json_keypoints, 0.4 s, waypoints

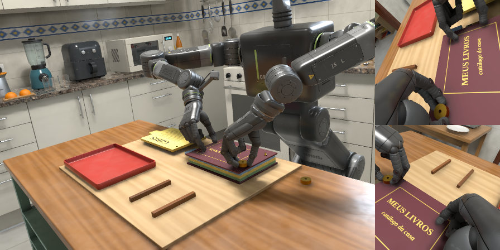R 429 -4 56, -13 45 -88, 96 27 0, 33, tips 15 14 124, 15 80 126, 6 44 74, -10 40 67, -22 39 60. L 478 170 58, 0 0 -100, -50 87 0, 17, tips 16 -32 124, 24 -63 125, 6 -63 124, -10 -42 56, -22 -42 51. Base. Camera 1057 674 395, -61 -74 -29, -75 66 -12
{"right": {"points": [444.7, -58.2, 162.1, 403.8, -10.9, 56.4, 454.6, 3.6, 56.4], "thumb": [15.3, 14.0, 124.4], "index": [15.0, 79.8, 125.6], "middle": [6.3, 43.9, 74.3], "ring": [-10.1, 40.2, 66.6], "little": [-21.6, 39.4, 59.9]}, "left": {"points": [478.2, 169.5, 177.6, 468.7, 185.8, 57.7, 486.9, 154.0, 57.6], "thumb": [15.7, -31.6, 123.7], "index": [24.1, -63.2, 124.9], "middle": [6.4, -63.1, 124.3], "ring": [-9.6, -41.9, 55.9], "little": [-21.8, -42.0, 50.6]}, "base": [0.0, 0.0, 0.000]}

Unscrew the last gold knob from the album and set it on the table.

{"right": {"points": [444.3, -59.3, 157.5, 403.7, -12.1, 51.5, 454.7, 2.4, 51.7], "thumb": [10.0, 14.4, 124.0], "index": [14.6, 80.1, 125.6], "middle": [6.3, 43.8, 74.0], "ring": [-10.1, 40.2, 66.7], "little": [-21.3, 39.5, 60.1]}, "left": {"points": [480.1, 169.3, 177.7, 470.2, 176.6, 57.8, 487.6, 163.2, 57.6], "thumb": [16.3, -43.6, 120.1], "index": [22.1, -56.3, 122.9], "middle": [6.3, -59.2, 122.7], "ring": [-9.7, -42.1, 55.7], "little": [-21.4, -41.6, 51.4]}, "base": [0.1, -0.4, 0.000]}
